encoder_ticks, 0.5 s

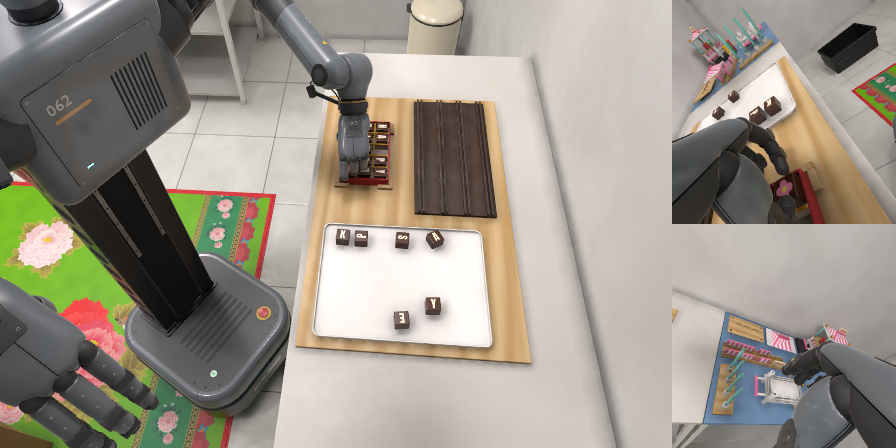R joints 28 76 17 119 -102 102 -148, 461 -258 456, 1 -1 -100, 100 0 1, 96, tips 17 -13 122, 29 106 123, 6 107 125, -18 107 121. L joints -45 63 9 131 79 -46 -46, 325 363 41, 0 1 -100, -62 79 1, 11, tips 17 -26 108, 25 -63 110, 6 -44 68, -13 -42 60. Torso joints 712. Camera 731 -229 890, -34 44 -83, 82 57 -3
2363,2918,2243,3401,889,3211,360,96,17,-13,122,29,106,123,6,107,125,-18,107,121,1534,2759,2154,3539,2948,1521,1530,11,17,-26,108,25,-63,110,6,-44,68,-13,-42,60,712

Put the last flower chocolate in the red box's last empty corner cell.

2360,2917,2246,3400,888,3211,360,96,17,-13,122,29,106,124,6,107,125,-18,107,121,1540,2757,2143,3531,2944,1527,1525,11,17,-25,108,25,-64,110,6,-44,68,-13,-41,61,712
